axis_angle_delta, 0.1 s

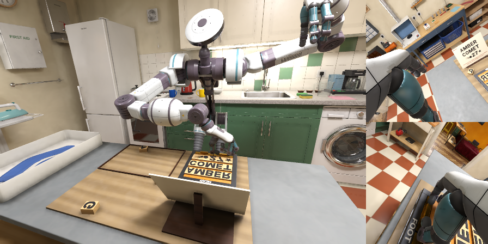R 522 166 849, 0 0 -100, 0 100 0, 20, tips 25 30 132, 26 85 134, 8 56 78. L 532 449 1347, 0 0 -100, -100 0 0, 119, tips 21 14 152, 30 -130 154, 6 -130 154. Base. Camera 1287 231 1288, -90 -31 -32, -31 95 -5

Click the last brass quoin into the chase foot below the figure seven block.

right position: 0.0 0.0 -0.5; rotation: -0.91 0.42 0.07 0.5; gripper: 0.5; thumb: 0.1 2.3 -0.8; index: 0.3 -2.3 -1.0; middle: 0.0 0.0 0.0
left position: 0.3 0.2 -0.1; rotation: -0.67 0.75 0.02 0.1
base: 0.0 0.0 0.0
